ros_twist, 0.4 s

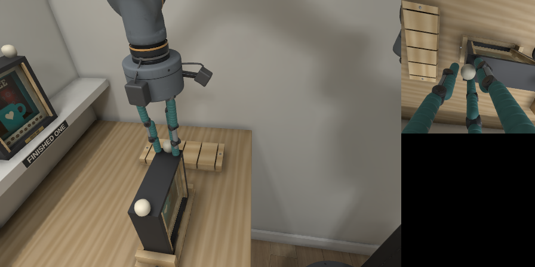R 579 -200 201, -1 1 -100, -63 78 1, 35. Base. Camera 510 190 547, -1 -77 -64, -100 6 -5

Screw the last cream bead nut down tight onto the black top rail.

twist: {linear: {x: 0.000, y: -0.001, z: 0.000}, angular: {x: 0.01, y: -0.02, z: 1.57}}
gripper: {position: 0.016}
cmd_vel: {linear: {x: 0.000, y: 0.000}, angular: {z: 0.000}}
